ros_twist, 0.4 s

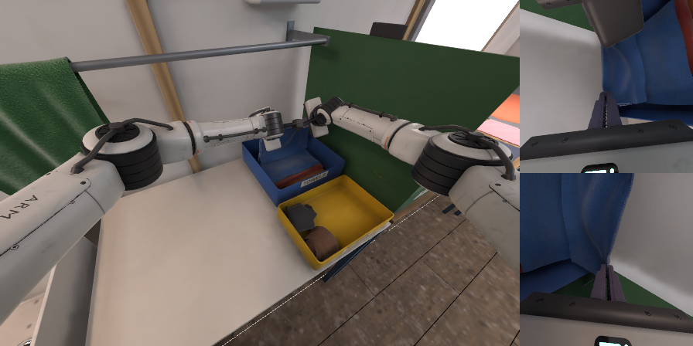R 837 -190 973, 79 7 -61, 57 30 77, 5. L 753 -27 982, 81 0 -59, -56 -29 -77, 3. Base. Head 0 45. Camera 151 0 1359, 71 0 -71, 0 -100 0

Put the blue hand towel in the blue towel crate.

right_twist: {linear: {x: 0.018, y: 0.009, z: -0.025}, angular: {x: 0.00, y: 0.00, z: 0.00}}
right_gripper: {position: 0.000}
left_twist: {linear: {x: 0.016, y: 0.009, z: -0.027}, angular: {x: 0.00, y: -0.01, z: 0.00}}
left_gripper: {position: 0.000}
cmd_vel: {linear: {x: 0.000, y: 0.000}, angular: {z: 0.000}}
head: {pan: 0.00, tilt: 0.00}
